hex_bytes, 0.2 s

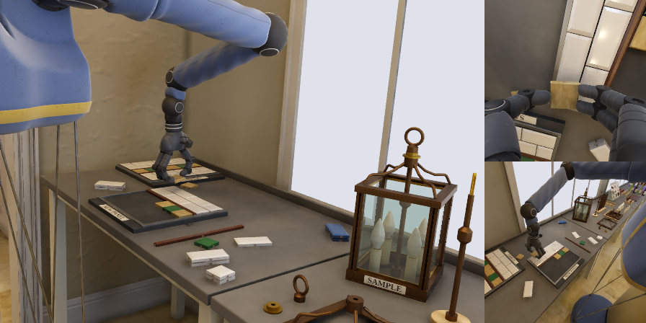R -211 488 1816, 6 100 6, -67 9 -74, 42, tips 0 -35 159, 15 30 160, -15 30 160. Base. Camera 553, 1 22 98, 100 -6 0

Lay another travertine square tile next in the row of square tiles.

8DCA0F7DA82B80B897D28800800800800800800800800800800800800
